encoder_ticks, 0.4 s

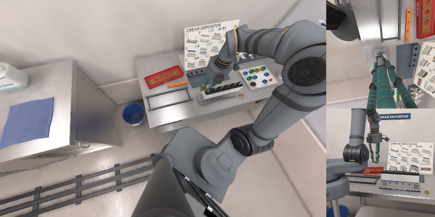R joints 15 -65 14 110 -18 65 -145, 415 203 207, 0 0 -100, 6 100 0, 28. Torso joints 738. Base. Camera -15 201 765, 29 21 -93, 59 -81 0
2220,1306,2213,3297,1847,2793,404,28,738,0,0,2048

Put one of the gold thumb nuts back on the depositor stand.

2258,1368,2257,3243,1840,2807,190,16,738,0,0,2048
